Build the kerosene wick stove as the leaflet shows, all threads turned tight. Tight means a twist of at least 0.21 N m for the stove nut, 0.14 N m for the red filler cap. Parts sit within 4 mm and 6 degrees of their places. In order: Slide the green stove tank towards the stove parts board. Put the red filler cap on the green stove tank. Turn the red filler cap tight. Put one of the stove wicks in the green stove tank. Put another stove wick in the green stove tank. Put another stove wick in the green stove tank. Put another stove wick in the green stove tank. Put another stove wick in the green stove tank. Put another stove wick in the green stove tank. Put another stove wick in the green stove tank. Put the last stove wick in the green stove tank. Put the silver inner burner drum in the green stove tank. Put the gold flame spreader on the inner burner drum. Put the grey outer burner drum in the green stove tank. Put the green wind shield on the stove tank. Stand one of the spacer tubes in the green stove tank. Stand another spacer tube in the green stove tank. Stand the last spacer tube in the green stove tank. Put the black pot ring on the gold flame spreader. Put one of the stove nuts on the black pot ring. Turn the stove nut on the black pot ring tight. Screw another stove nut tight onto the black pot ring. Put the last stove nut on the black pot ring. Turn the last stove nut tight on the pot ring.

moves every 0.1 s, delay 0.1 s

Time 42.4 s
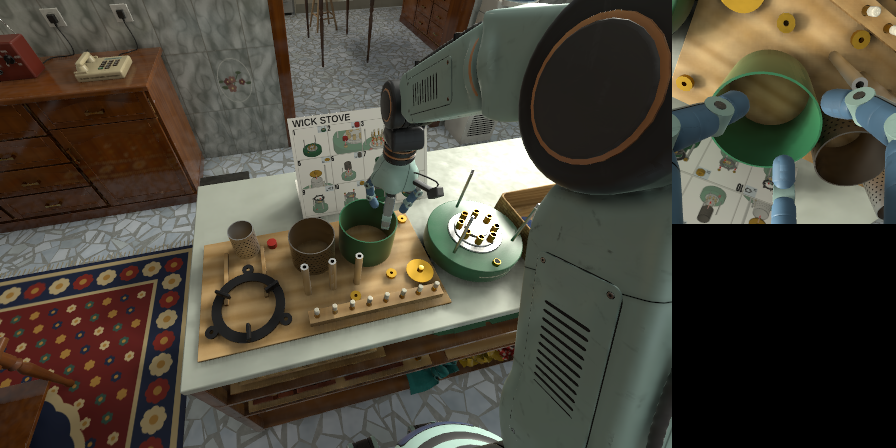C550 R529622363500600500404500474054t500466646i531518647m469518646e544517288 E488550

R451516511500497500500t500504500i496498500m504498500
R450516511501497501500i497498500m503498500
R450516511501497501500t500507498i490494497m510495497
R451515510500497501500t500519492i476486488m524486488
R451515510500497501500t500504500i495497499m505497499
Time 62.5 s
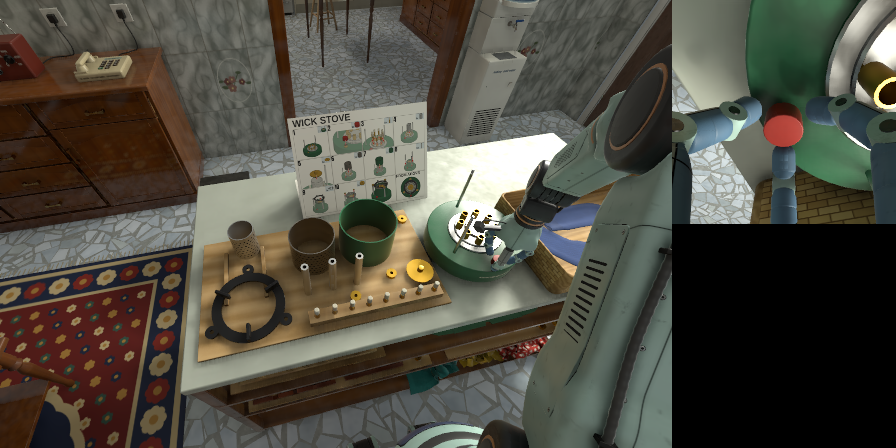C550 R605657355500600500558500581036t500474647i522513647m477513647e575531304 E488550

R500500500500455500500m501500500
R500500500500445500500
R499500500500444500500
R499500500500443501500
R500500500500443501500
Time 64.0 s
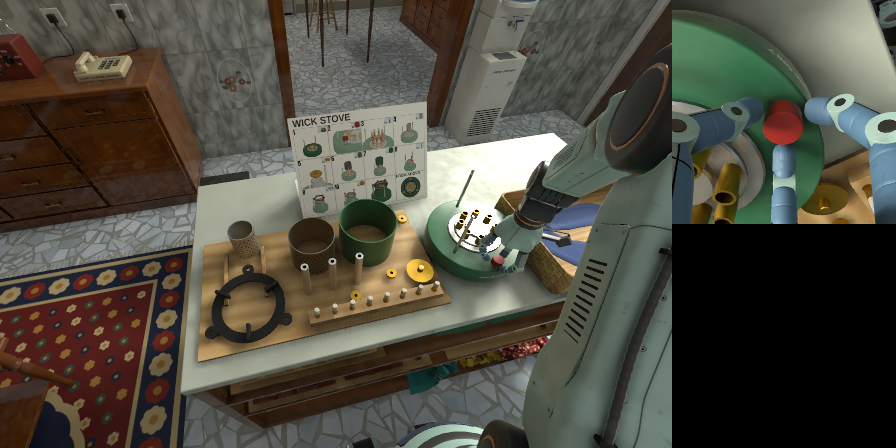C550 R605657354500600500429500430029t500478647i520511647m480511647e575531303 E488550

Rt500501500i495497500m505497500
R499500500500500500500t500501499i499500500
Rm505497500
R500500500t500507498i494497497m504498498
Rt500510497i489494495m508496496
Rt500510496m508496495
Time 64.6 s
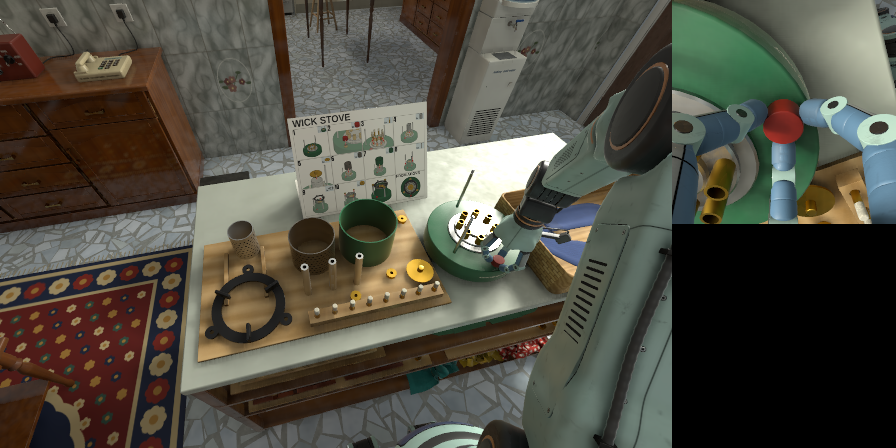C550 R605657354500600500430500429023t500480647i518510647m484509647e575531303 E488550

Ri489494495
hold
Rt500508497m508495496
hold
R500500500500504500500
R500500500500524500500
R500500500500545500500
R500500499500554500500
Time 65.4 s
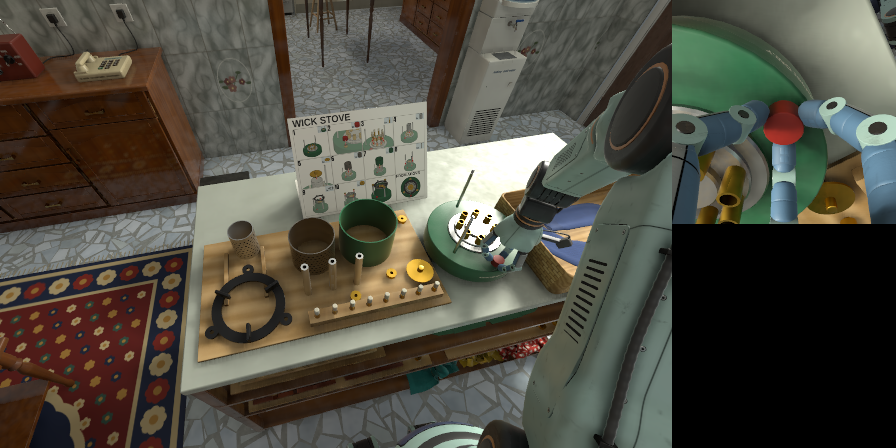C550 R605657354500600500415500448023t500480647i517510647m484509646e575531304 E488550

R499500499500557500500
R499500500500556499500t500510496i489493495m510494495
R499500500500557499500t500511495i488493494m512493494
R499500499500557500500t500512495i487492493
R500500499500557500500i487493494
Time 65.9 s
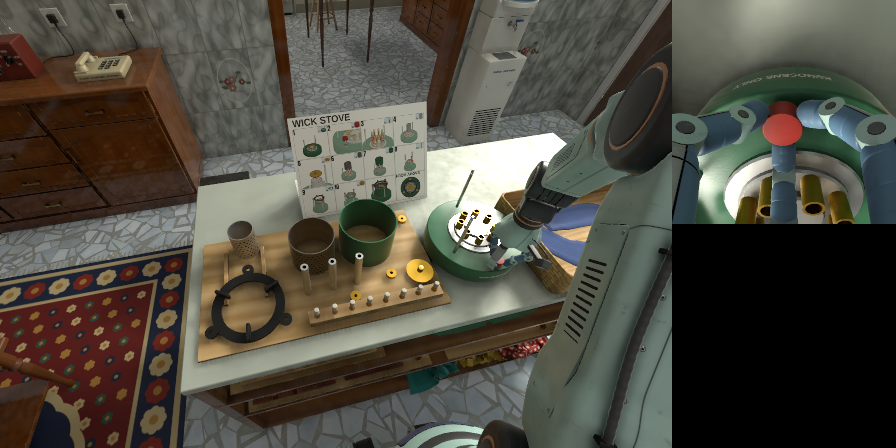C550 R605657354501600500419500558023t500480647i517509647m484509647e575531303 E488550

R500500499500556500500i488493494
R499500500500556500500
R499500500500557500500
R499500499500557500500
R499500499500557500500
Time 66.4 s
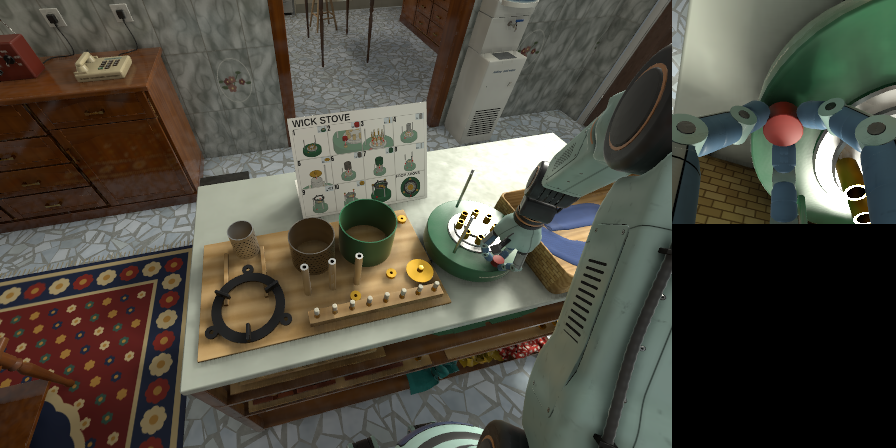C550 R605657354500600500500500600022t500480647i516509647m483510647e575531304 E488550

R499500500499553500500t500508497i491494496m510494495
R499500500499534500500t500502499i497498499m503498499
Rt500498500i501500500m499500500
Rt500496500i503501500m497501500
R499500500500500500500t500495500i504502500m496502500
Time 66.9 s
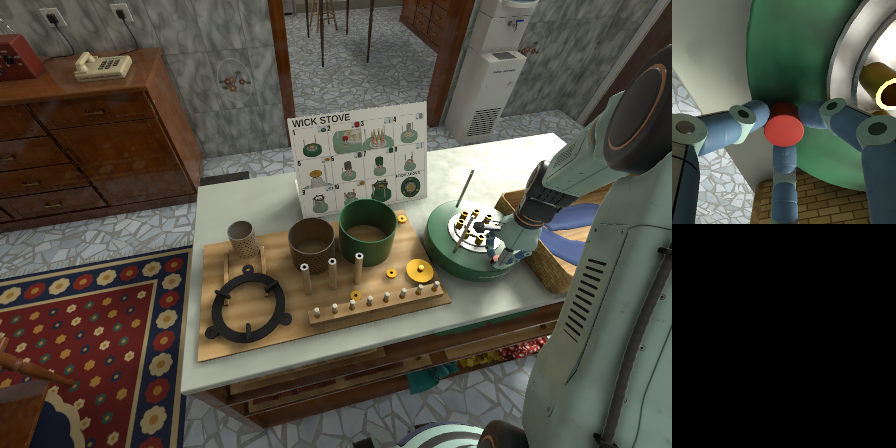C550 R605657354500600499558501581026t500479647i518510647m482511647e575531304 E488550

Rt500495500i505503500m496502500
Rt500497500i503502500m496502500
Rm498501500
R500500500500496500500
R500500500500476500500m501499500
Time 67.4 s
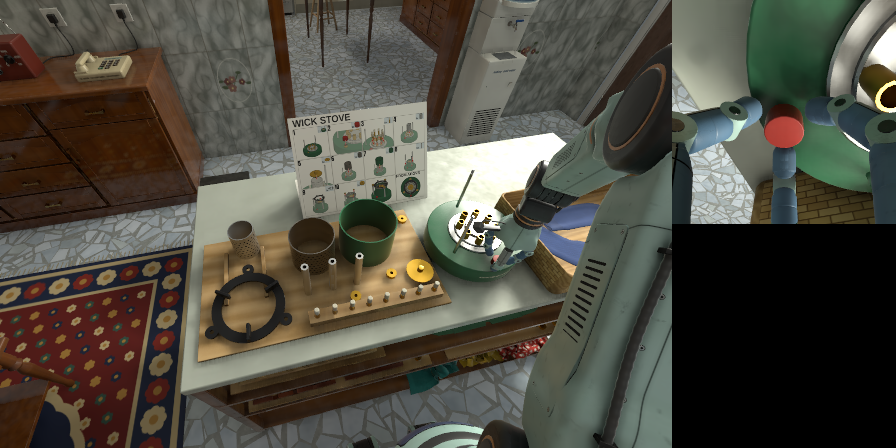C550 R605657354500600499558501582036t500474647i522513647m477513647e575531304 E488550

R500500500500455500500
R500500500500446501500
R500500500500443501500
R501500499500443500500
R500500499500443500500
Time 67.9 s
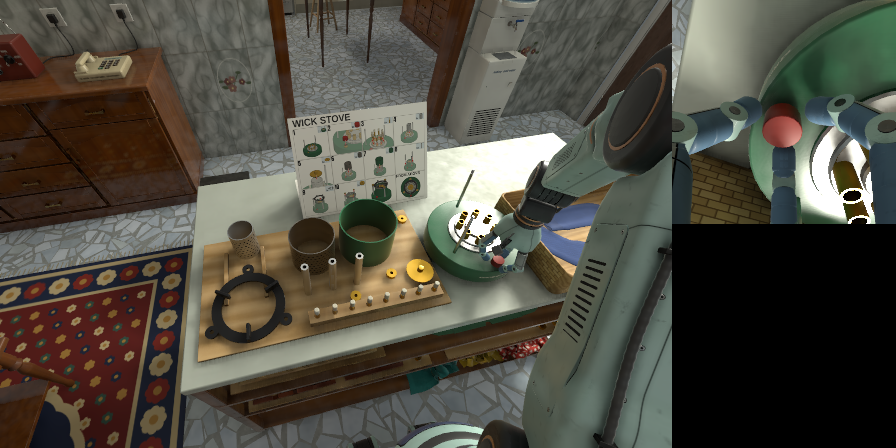C550 R605657354501600500465501594035t500474647i522513647m478513647e575531304 E488550

R500500500500443501500
R500500501500443501500
R500500500500443500500
R500500500500443500500
R500500500500443501500
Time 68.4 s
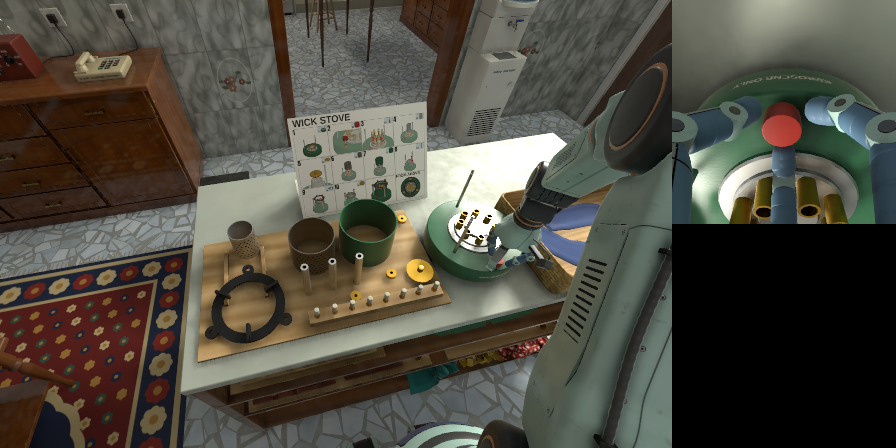C550 R605657354501600500403501525035t500474647i522513647m478513647e575531304 E488550

R500500500500444501500
R500500500500444500500
R500500500501447500500t500506500i495497500m505497500
R500500500500466500500
R500500500500488500500t500506500i495497500m505497500
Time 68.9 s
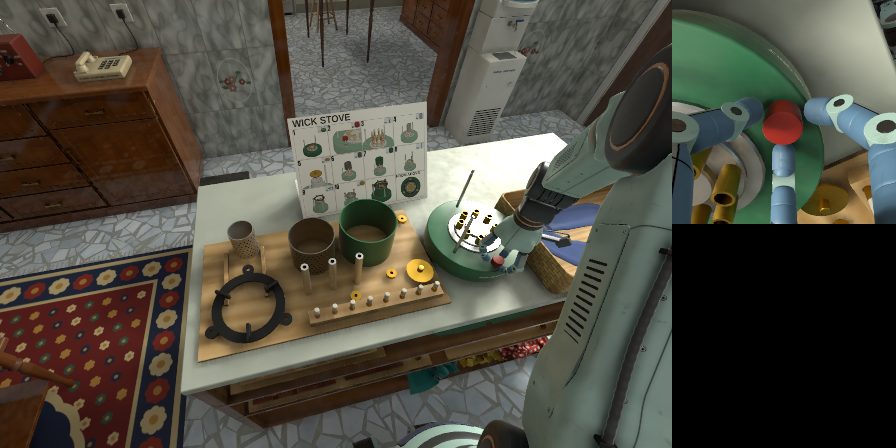C550 R605657354500600500427501432030t500477647i520512647m480512647e575531303 E488550

R500500500t500501499i495497499m506497499
Ri499499499m506497499
Rt500505498i495497498m505497498
Rt500510497i491495496m508495496
Rt500512496i488493494m511494494
Rt500509497i490494495m509495495
Rm509494495
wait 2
R500500500500523500500t500509496i490494495m510493494
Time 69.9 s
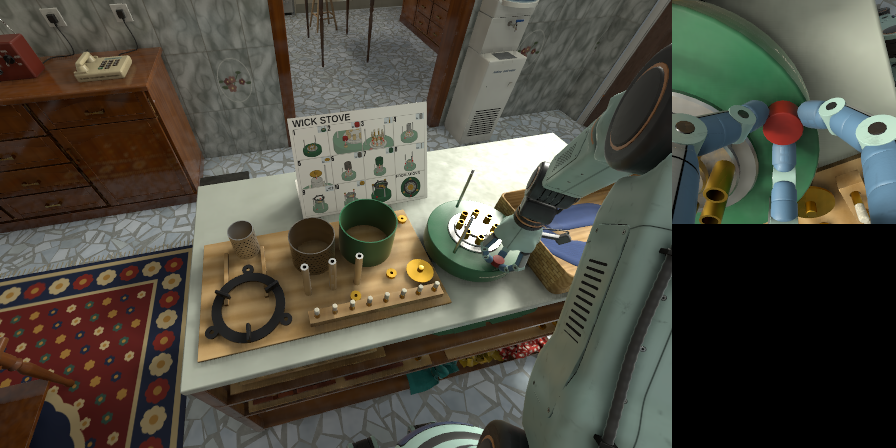C550 R605657354500600500430501429023t500480647i517510647m484510647e575531303 E488550

R500500500500547500500
R500500500500557500500t500510496i489494495m511493494
R500500499500557500500t500511496i487493494m512492494
R500500499500557500500t500511495m512492493
R500500499500557500500
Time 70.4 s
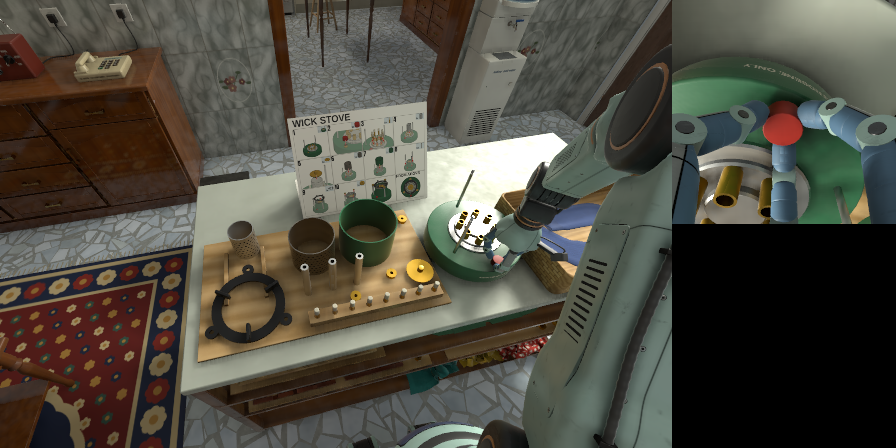C550 R605657354500600501400500497023t500480647i517510647m484510647e575531303 E488550

R500500499499556500500
R500500499499557500500
R499500500500557499500
R499500499500557499500
R500500499500557500500
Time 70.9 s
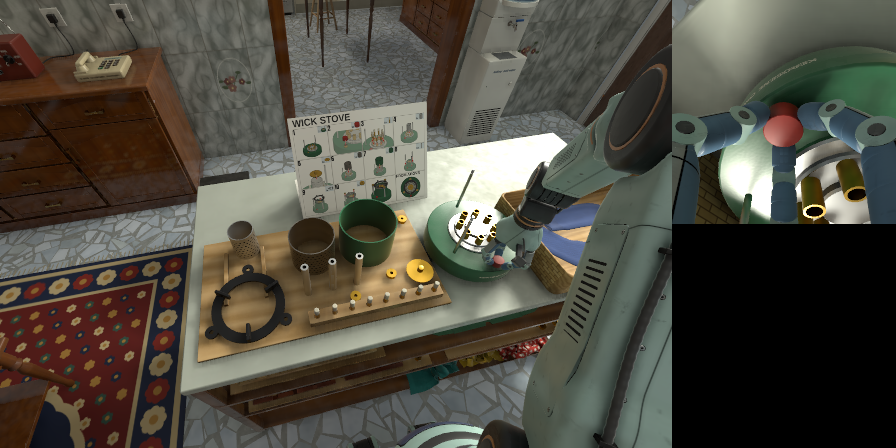C550 R605658354500600500450500586022t500480646i516510646m483510647e575531304 E488550

R500500499500557500500
R499500499500557500500t500510496i489491494m514491493
R499500499500553500500t500507497i492493495m510493495
R499500499500533500500t500502499i497498498m504498498
R499500499500512500500t500499500i501501500m499500500
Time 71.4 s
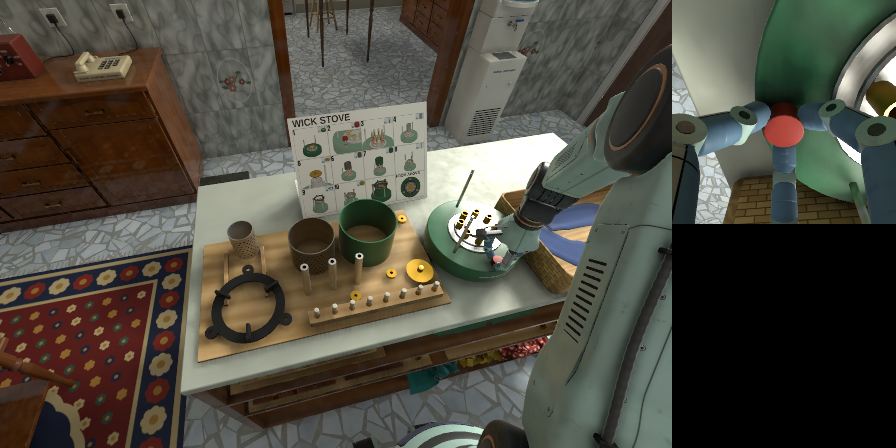C550 R605658354500600500555500584023t500481646i516510647m483510647e575531304 E488550

Rt500496500i502502500m497501500
Rt500495500i504502500m496502500
hold
Ri502501500
Ri502500500m498500500
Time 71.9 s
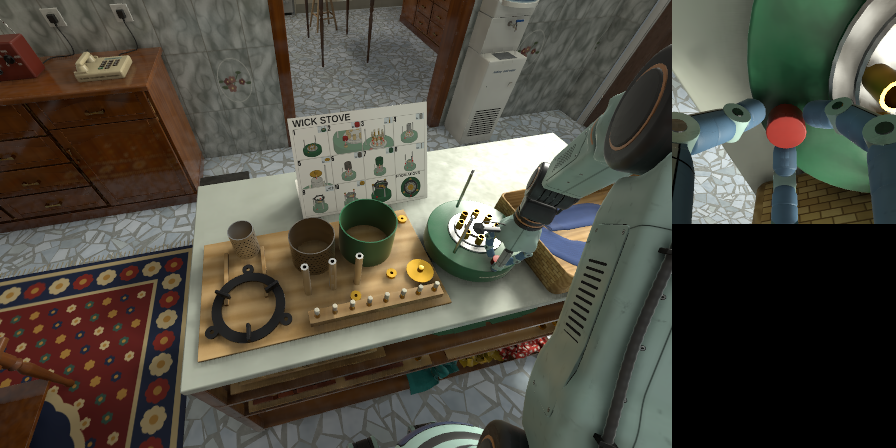C550 R605658354500600500559500581033t500476646i520513647m479513647e576531304 E488550

R500500501500496500500t500499500
R500500500500476500500
R500500500500455500500
R500500500500445500500
R500500500500444500500
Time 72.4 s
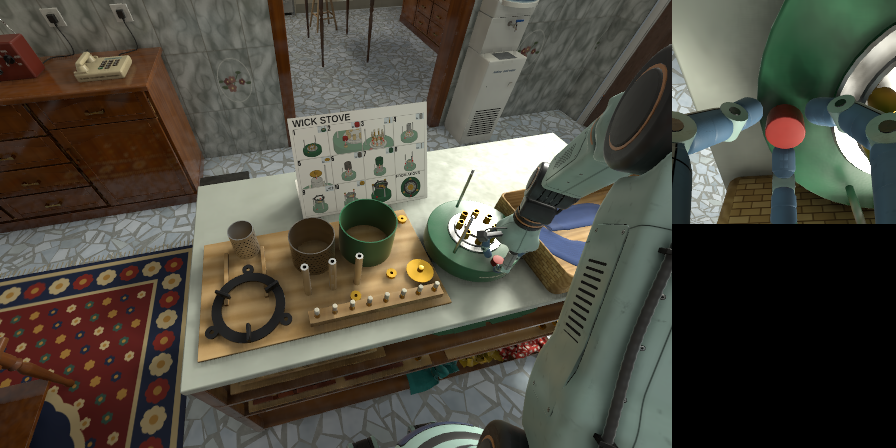C550 R605658354500600500528500596035t500475646i522513647m478513647e575531304 E488550

R500500500500443500500
R500500500499443501500
R500500500499443501500
R501500500500443500500
R500500500501443500500
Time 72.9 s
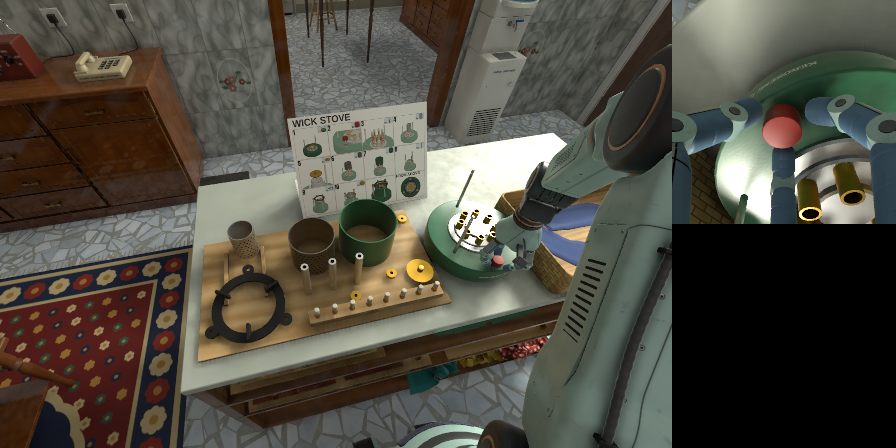C550 R605658354500600499422500563035t500475646i522513647m478513647e575531304 E488550

R500500500500443500500
R500500500500443500500
R500500500500443501500
R500500500500443501500
R500500500500447500500t500504500i496497500m505497500
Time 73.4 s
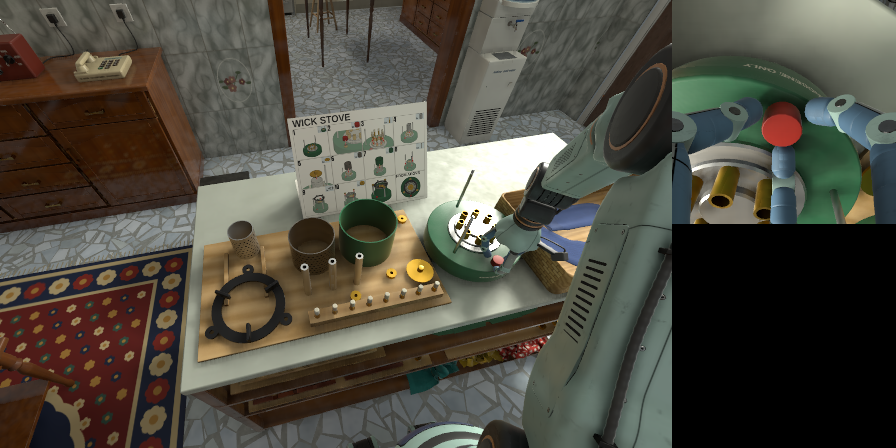C550 R605658354500600500404500473035t500475646i522513647m478513647e575531304 E488550

R500500500500467500500
R500500500500488500500t500504500i496497500m505497500
Rt500504500i495497500m506497499
Rt500499500i495497500m505497500
Rt500502500i497498499m503498499
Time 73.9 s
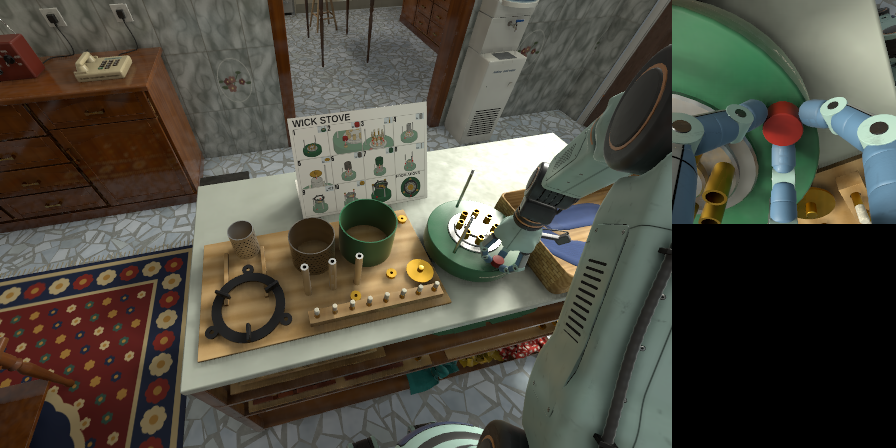C550 R605658354500600500429500429025t500478647i517510648m483509648e575531304 E488550

Rt500505498i493496496m508496496
Rt500510496i489494493m512494493
Rt500511495i488493493m513493493
Rt500510496
hold
Rt500509496
hold
R500499500500503500500
R500499500500523500500
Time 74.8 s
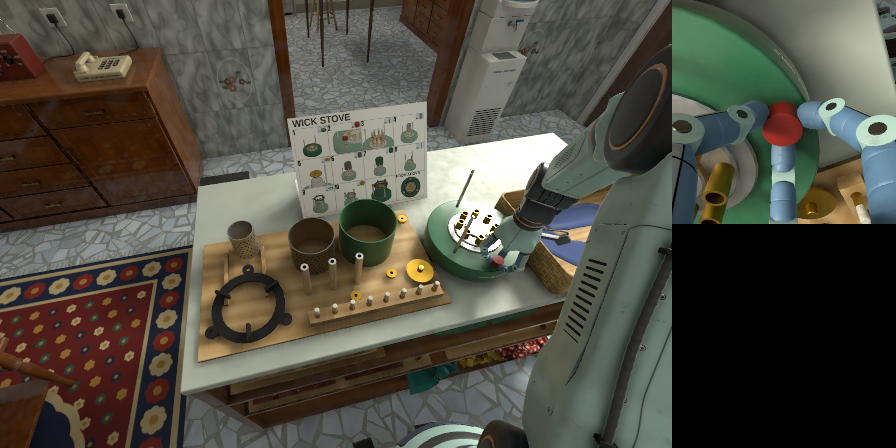C550 R605658354500600500429500430023t500479646i516510646m484509647e575531304 E488550

R500500500500545500500
R500500500500555500500
R500499500500556499500
R500499499499556499500
R500499499500557500500
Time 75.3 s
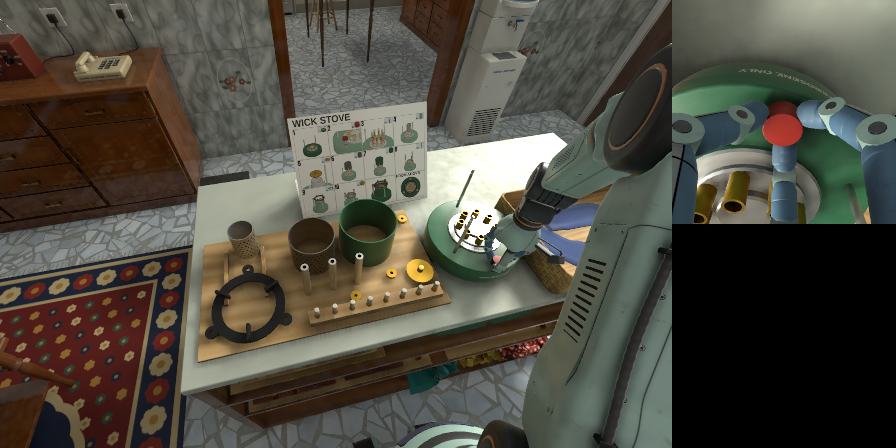C550 R605658354501600500402501519023t500479646i517509646m484510647e575531304 E488550

R500499499500557500500
R500499499500557500500
R500499499500557500500m511491493
R500499498500557500500
R499499498499557500500
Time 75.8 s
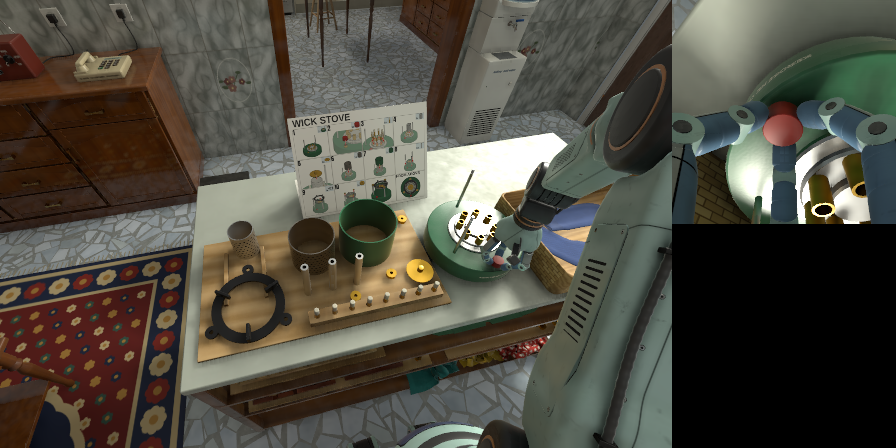C550 R605658354500600500460500592023t500480646i517509646m484509647e575531304 E488550

R499499499499556500500
R499499499500557500500
R499499498500553500500t500506498i491495496m509493496
R499499499500533500500t500502499i497498499m503498499
R499499499500512500500t500499500i501500500m499500500
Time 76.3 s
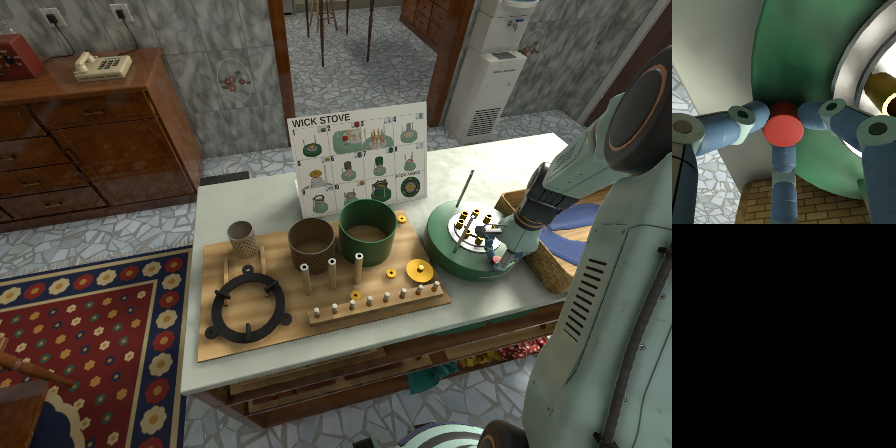C550 R605658354500600500555500584023t500480646i517510646m483510647e576531304 E488550

Rt500497500i503501500m497501500
R499499499500500500500t500496500i503502500m497501500
Rt500497500m498501499
Rt500499500
hold
R500500500500496500500i502500500m498501500
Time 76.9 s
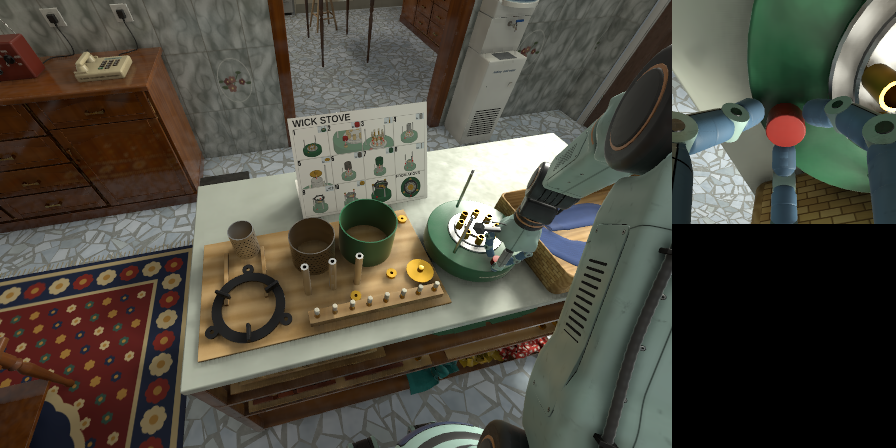C550 R605658354500600500558500581031t500476646i520512647m480512646e576531304 E488550

R500500500500476500500t500499500
R500500500500455500500
R500500500500446500500
R500500500500443500500
R500500501500443501500i500501500
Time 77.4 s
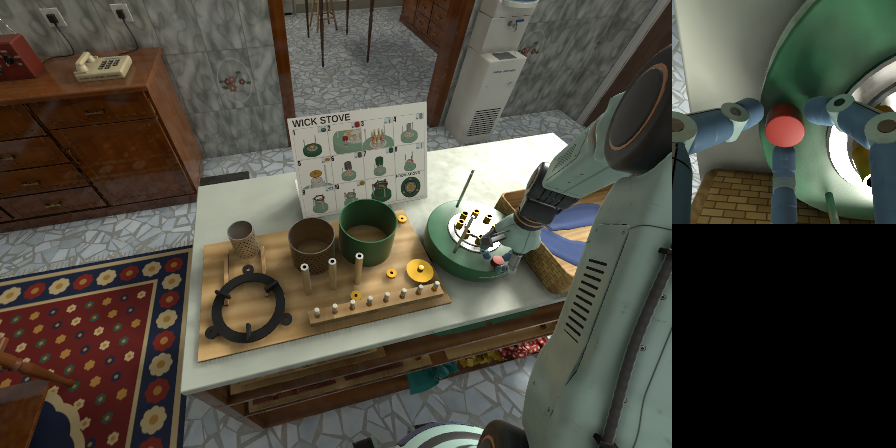C550 R605658354500600500497500600034t500475646i522512647m478513646e575531304 E488550

R500500501500443501500
R500500500500443500500
R500500499500444500500
R500500500500443500500
R501500500500444500500
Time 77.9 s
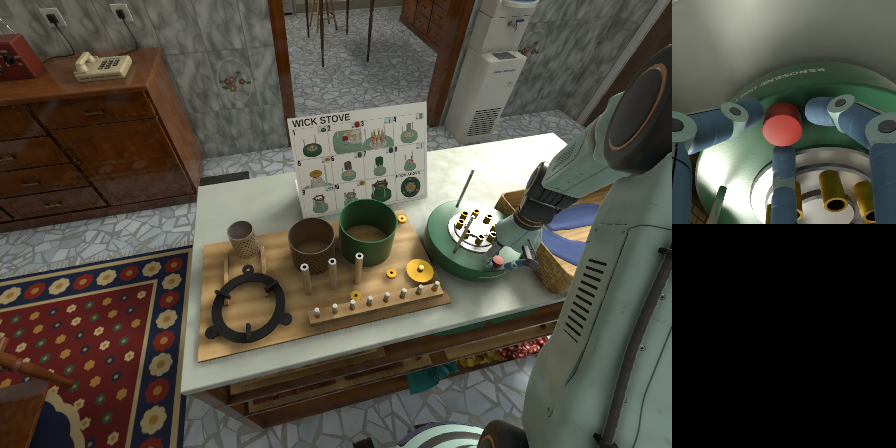C550 R605658354500600500411500545034t500475646i522513647m478513647e576531304 E488550

R500500500500443500500
R500500500500443500500
R500500500500443501500
R500500500500448501500t500504501i495497500m504498500
R500500500500468500500
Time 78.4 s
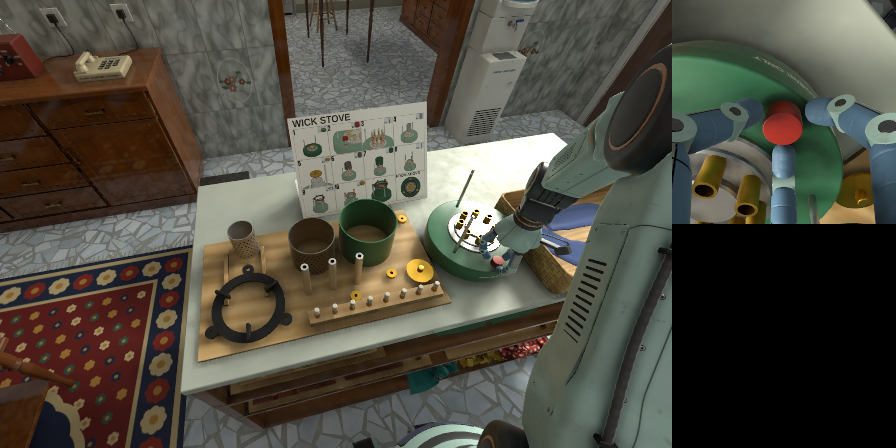C550 R605658354500600500412500452034t500475646i522513647m478513647e576531304 E488550

R500500500500488500500t500504500i495497500m504498500
Rt500506500i495497500m504497500
Rt500501499i499499499m504497500
Rt500501500i498498499m501500500
Rt500505497i493496496m505497497
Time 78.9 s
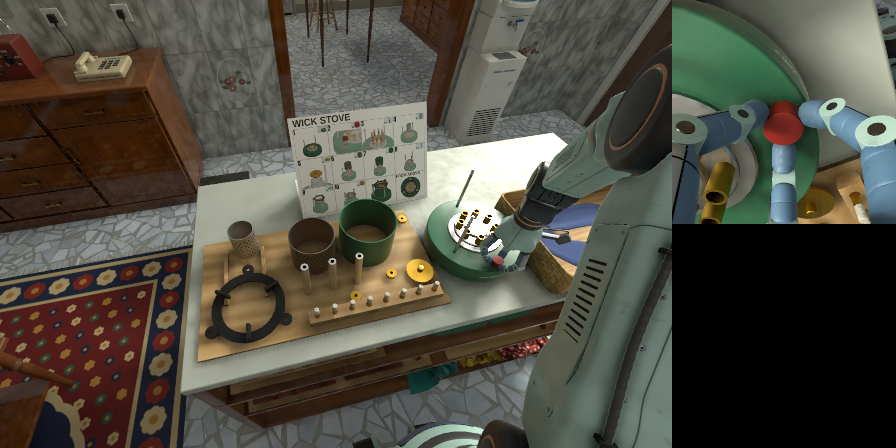C550 R605658354500600500430500429025t500478647i518511647m482510647e576531304 E488550

Rt500509496i489493495m509495495
hold
Rt500508497
hold
R500500500
hold
R500500500500504500500
R500500500500523499500
R500500500500544499500
R500500500500555500500
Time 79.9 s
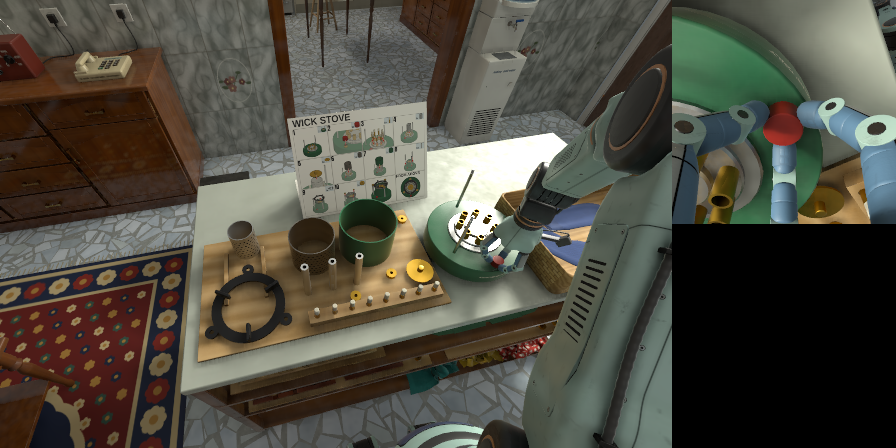C550 R605658354501600500415500448023t500480646i517509647m484510646e575531304 E488550

R500500500500557500500t500509497i489495495m509494496
R500500500500557500500t500510496i487494494m510493495
R500500500500557500500i486493493m511492494
R500500500500557500500
R500500500500557499500
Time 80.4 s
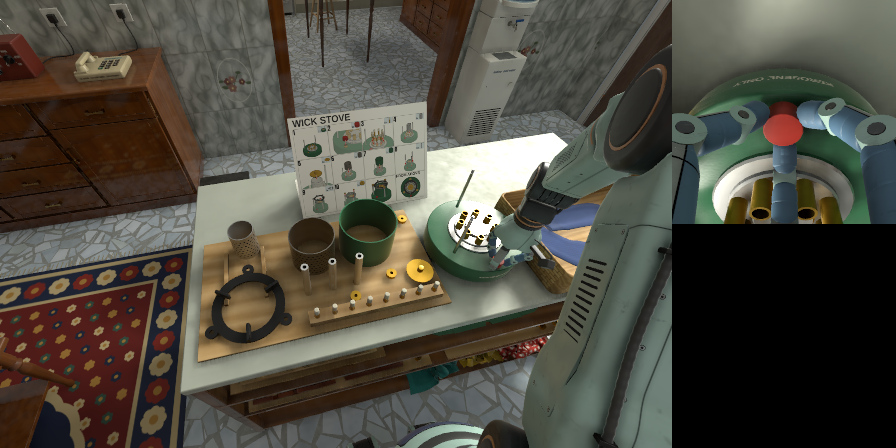C550 R605658354500600500408500540023t500480647i516509647m484510646e576531304 E488550

R500500500499557499500
R500500500500557500500
R500501499500557500500
R500500499500556500500i485497494m509489495
R500500500500557500500i484500494m507485494
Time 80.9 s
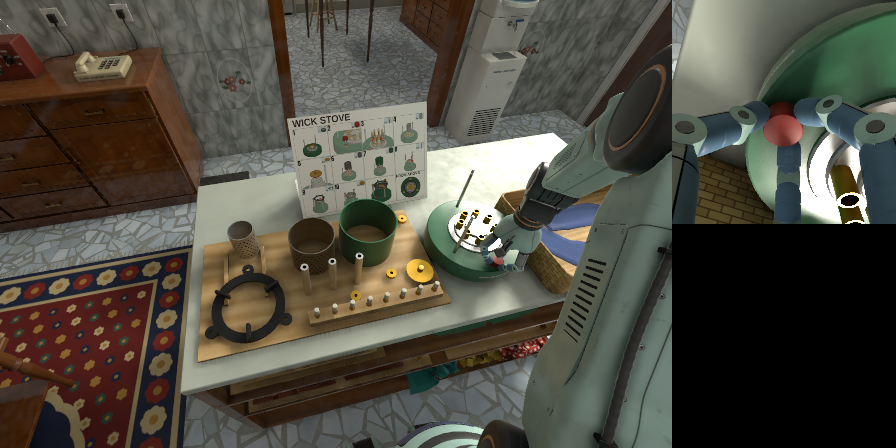C550 R605658354500600500490500600022t500481646i518506646m486514646e576531304 E488550

R501500500500553500500t500507497i488501496m507490496
R501500499500534500500t500502499i496502499m502495499
R500500499500487500500t500499500i501502500m498499500
Rt500496500i503504500m495499500
R501500500500491500500t500495500i504504500m494500500
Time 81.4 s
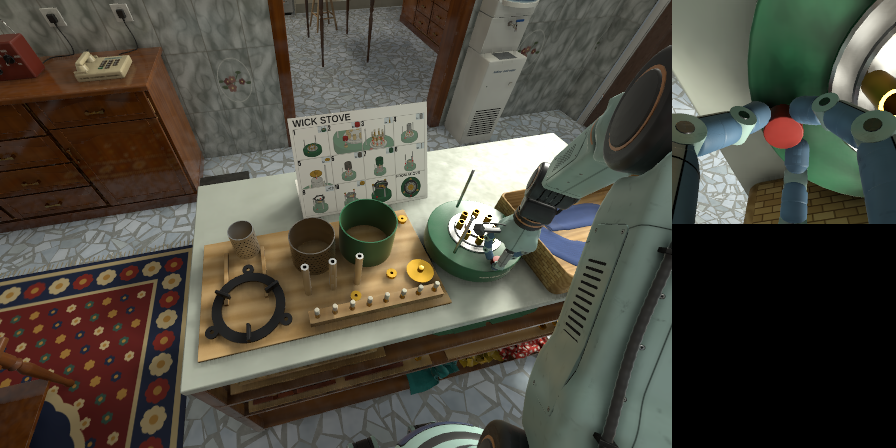C550 R604658354500600500540500592025t500480646i518504646m487518646e576531304 E488550

hold
R500500500i503502500m497500500
Rt500499500i502503500m497498500
Ri501504501m497496501
R500500500500494500500i500504501m497496501
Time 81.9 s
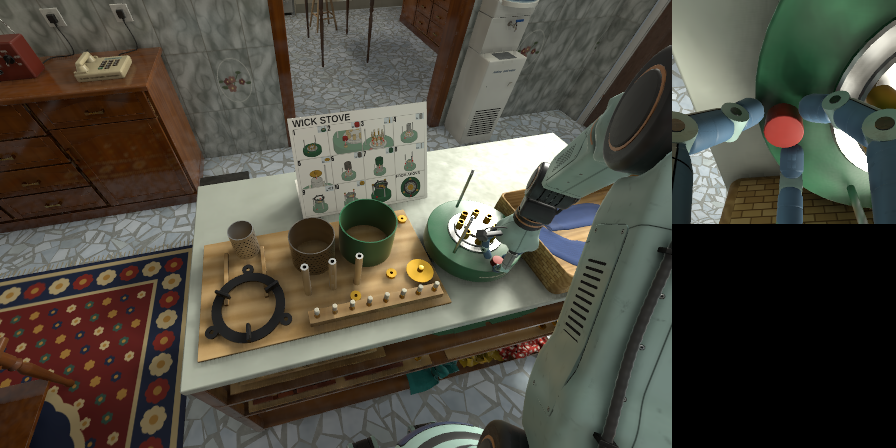C550 R605658354500600500539500592033t500475646i522509646m481516646e576531304 E488550

R500500500500476500500
R500500500500460500500t500499500i500502500m499499500
R500500500500454500500m499499500
R500500500500453501500
R501500500500453501500
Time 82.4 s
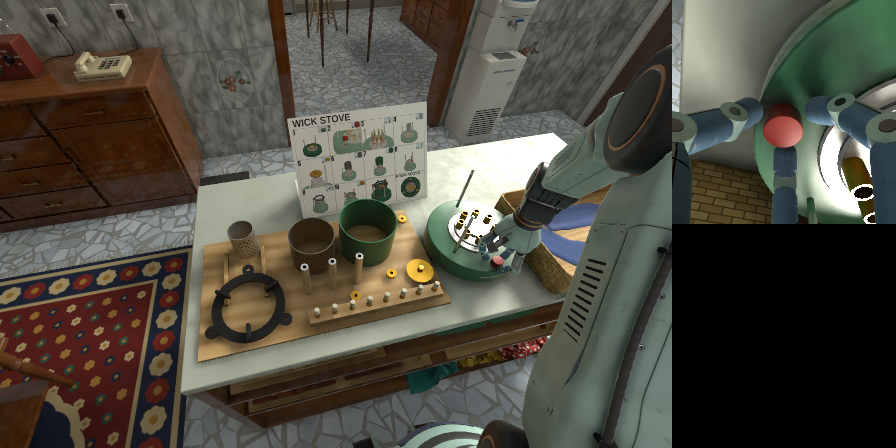C550 R605658354500600500490500600034t500475646i522512647m479513647e576531304 E488550

R501500501500453500500
R500500501500452500500
R500500500500459500500t500504500i496498500m504497500
R500500500500477500500
R500500500t500504500i496498500m505497500
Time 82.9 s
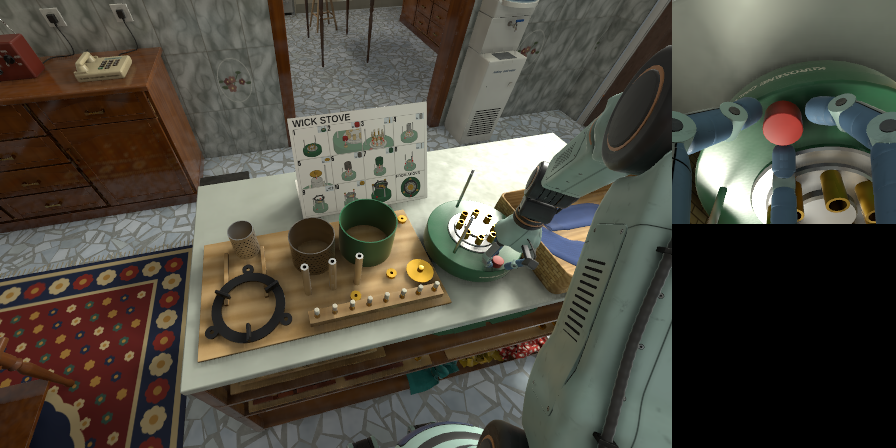C550 R605658355500600499416500554032t500476646i521512647m480512647e576532304 E488550

Rt500504500i496498500m505498500
R500500500500500500500t500504500i496498500m505498500
Rt500499500i498499500m501500500
Rt500505498i494496497m507496496
Rt500511495i486492493m515491492
Rt500517492i480488488m521488487
Ri480489488
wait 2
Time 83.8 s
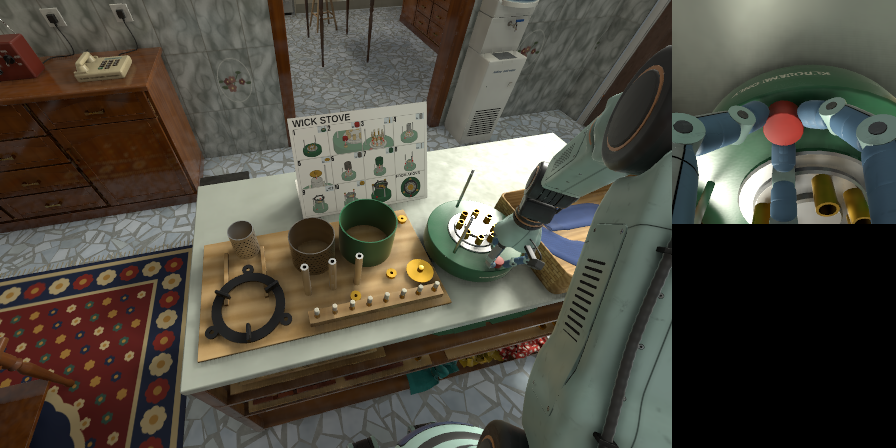C550 R605658355500600499415500552022t500480646i517509646m484509646e576532304 E488550

R500500499500509500500
R500500499500518500500
R500499500500521500500
R500500499500521500500i480491489m518487488
R500500499500521500500m516485489
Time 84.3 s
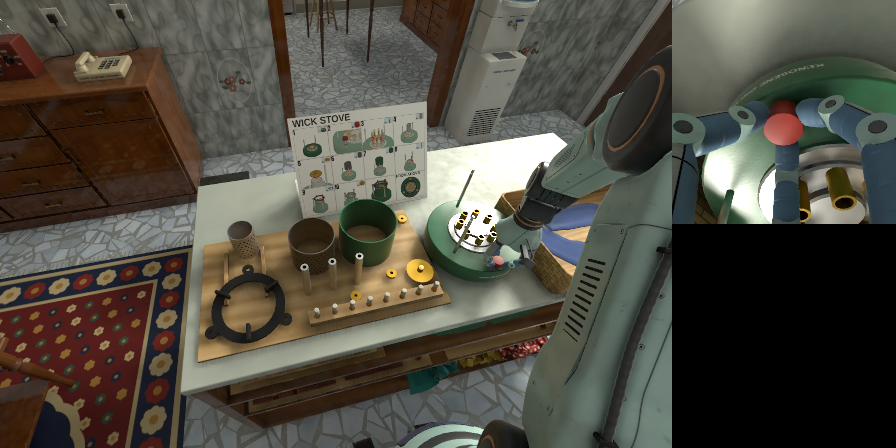C550 R605658355500600500430500571022t500480646i518507646m487511646e576532304 E488550

R499499499500520500500i478494489m515483489
R499499500500515500500
R500499500500510500500i478497489m514480488
R500500500500500500500i478499490m513479488
hold
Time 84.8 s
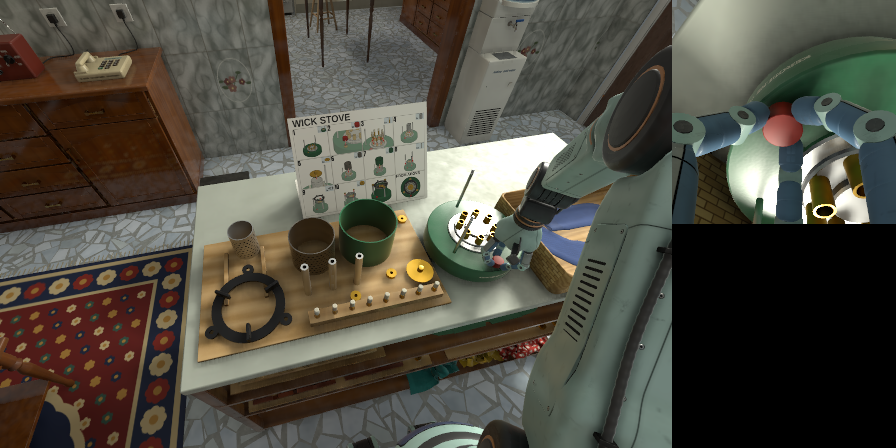C550 R605658355500600500451500587022t500480646i518504645m487513646e576532304 E488550

Ri477500490m512477488
hold
Ri477501490m512476488
Rt500514494i480497491m514480489
Rt500506497i491499496m507492496
Rt500499500i501500500m500501500
Rt500497500i502502500m498501500
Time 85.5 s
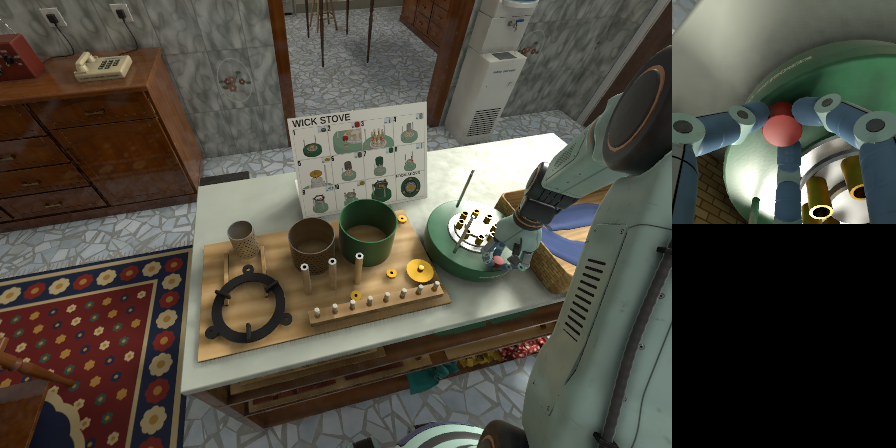C550 R605658355500600500448500585023t500480646i518505646m486513646e576532304 E488550

Rt500496500i503503500m496502500
Rt500494500i504506500m492501500
Rt500496500i504507500m491500500
Rm494499500
Ri501503500
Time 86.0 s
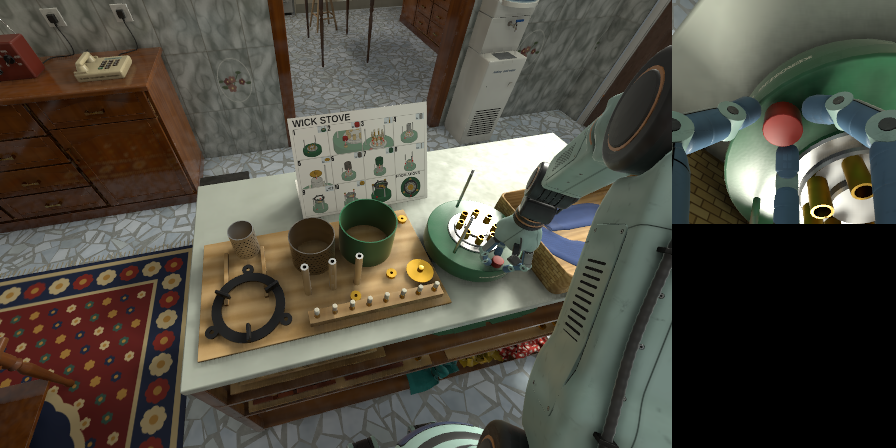C550 R605658355500600500448500586036t500473646i523511646m478515646e576532304 E488550

R499494500i500501501
R499485499t500501501m501498501
R492473497t500504500i497499500m504497500
R484462495t500504500i496498500
R473455493t500505500i496498500m504498500
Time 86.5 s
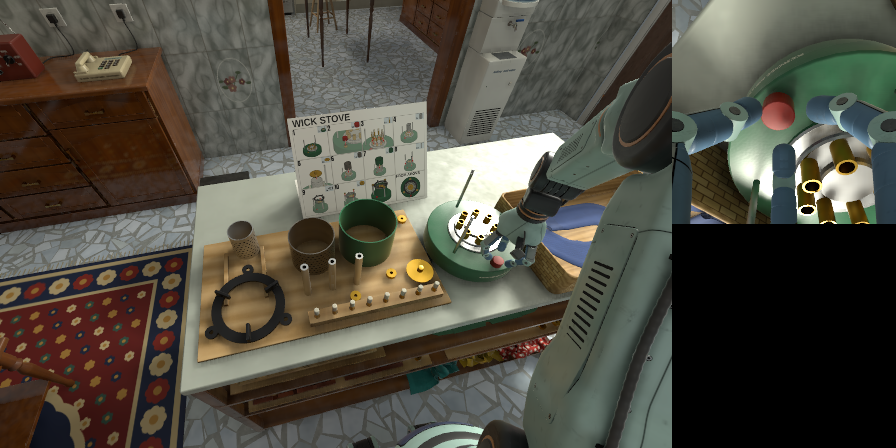C550 R602650354500600500448500586034t500475647i522513646m479512647e573528301 E488550

R465451491t500501500i498499500m502499499
R462453490t500506498i493496497m508495497
R461457489t500501499i498499499m502499499
R465468490t500506498i493496497m507496497
R470481492t500509497i489494495m510494495
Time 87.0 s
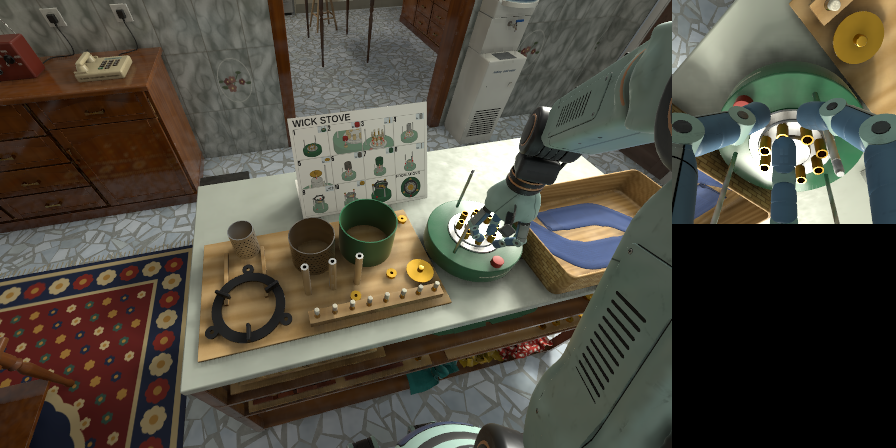C550 R583625349500600500448500586021t500481645i517509645m485509645e560515283 E488550

R467496492
R461508489t500495502i505503503m494504503
R452515487500500500500
R444520485
R442521484
